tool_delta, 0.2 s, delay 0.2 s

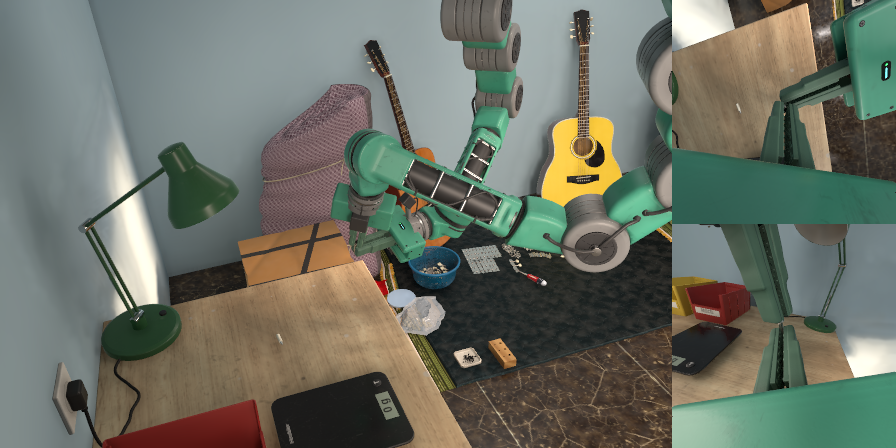R -29 667 1000, -89 -1 -45, -42 -38 83, 3. L -20 651 998, -18 93 33, 95 25 -18, 4. Base. Camera 1721, -5 52 86, 100 9 0

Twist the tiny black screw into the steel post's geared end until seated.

R500500500500500500497 L500500500500500574515 B500500500
